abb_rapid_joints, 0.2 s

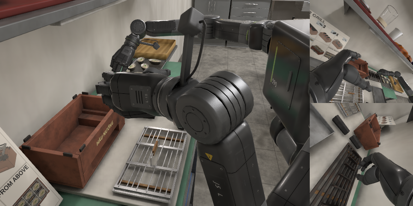R joints 86 56 -84 63 120 -61 -89, 603 -370 951, 37 -6 -93, 18 98 0, 14, tips 15 33 125, 24 62 125, 6 62 125, -10 40 66, -21 39 59. L joints 41 30 15 120 78 -88 75, 447 200 1203, 8 -97 -23, -99 -10 8, 96, tips 15 12 123, 21 -106 124, 4 -106 125, -13 -107 122, -28 -104 102. Torso joints 289. Base. Camera 378 652 1397, 6 -87 -49, -100 -7 -1
T_ROB_R: MoveAbsJ [86.0,55.5,-84.5,63.1,120.4,-60.9,-89.1], vmax, fine, tool0;
T_ROB_R: g_MoveTo 14.3;
T_ROB_R: Set_thumb [15.0,32.6,124.6];
T_ROB_R: Set_index [23.8,61.8,125.3];
T_ROB_R: Set_middle [6.2,62.1,125.4];
T_ROB_R: Set_ring [-9.7,40.1,65.9];
T_ROB_R: Set_little [-21.1,38.7,59.3];
T_ROB_L: MoveAbsJ [41.3,29.6,14.5,120.3,77.9,-88.4,74.5], vmax, fine, tool0;
T_ROB_L: g_MoveTo 96.0;
T_ROB_L: Set_thumb [15.0,12.0,123.1];
T_ROB_L: Set_index [21.1,-105.7,124.2];
T_ROB_L: Set_middle [4.0,-106.2,125.3];
T_ROB_L: Set_ring [-12.6,-106.9,121.5];
T_ROB_L: Set_little [-28.2,-104.4,102.2];
Set_torso [289.1];
Set_base [0.0,0.0,0.0];

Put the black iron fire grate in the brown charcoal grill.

T_ROB_R: MoveAbsJ [85.3,55.5,-84.2,62.8,120.7,-61.0,-90.1], vmax, fine, tool0;
T_ROB_R: g_MoveTo 46.3;
T_ROB_R: Set_thumb [14.9,13.6,124.6];
T_ROB_R: Set_index [23.8,79.8,125.3];
T_ROB_R: Set_middle [6.2,80.0,125.4];
T_ROB_R: Set_ring [-9.9,39.7,66.5];
T_ROB_R: Set_little [-20.6,38.7,59.2];
